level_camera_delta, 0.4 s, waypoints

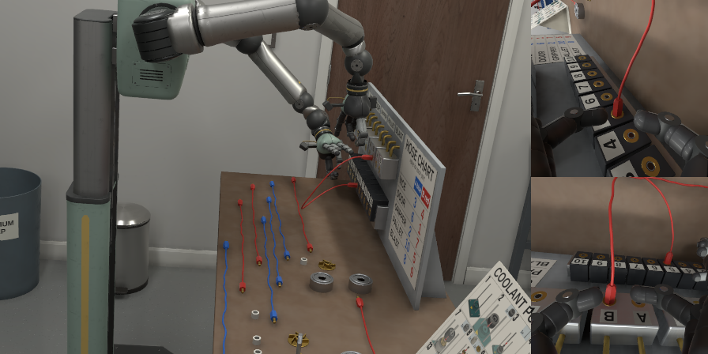R 307 554 1870, 10 99 6, -24 -3 97, 25, tips 0 -25 130, 23 88 140, 0 18 131, -23 91 138. L 297 708 2048, 28 47 -84, -5 88 48, 24, tips 0 23 128, 23 -91 138, 0 -19 131, -23 -90 139. Base. Camera 818, 3 34 94, 100 -9 0

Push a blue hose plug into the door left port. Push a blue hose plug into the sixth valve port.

R418503450499550504502t500502500i500514490m500504500r500511491 L433460538515468524503t500501501i500490493m500498500r500487490 B500500500
